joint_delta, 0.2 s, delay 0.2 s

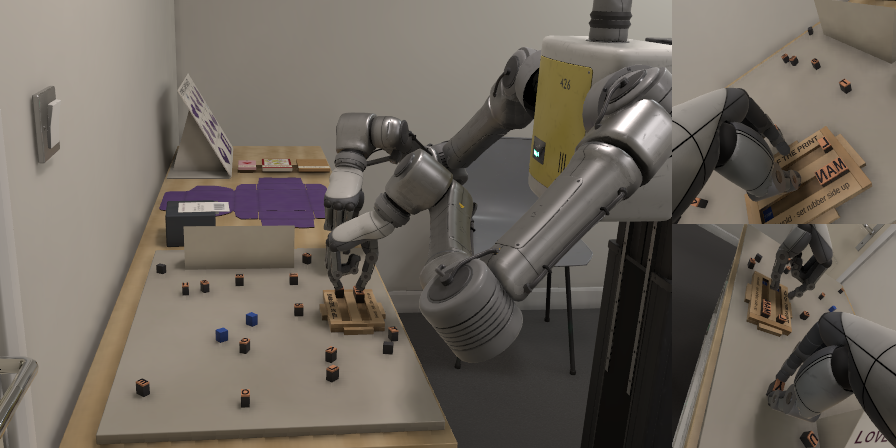R joints 13 48 -21 139 64 -80 -9, 451 -202 79, 1 0 -100, 39 92 0, 4, tips 16 35 134, 17 64 136, 7 48 74, -11 44 65. L joints 46 31 -75 134 14 -100 95, 471 -4 73, -1 -11 -99, -100 6 0, 11, tips 15 -31 135, 17 -70 136, 7 -47 76, -10 -44 69. Torso joints 718. Base. Camera 647 1222 577, -11 -95 -31, -99 11 3

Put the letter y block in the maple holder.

R662461403398721428212496t501506499i501494498m500500501r500500500 L336783595597508859443499t500500500i500500500m499500503r500500502 B500500500
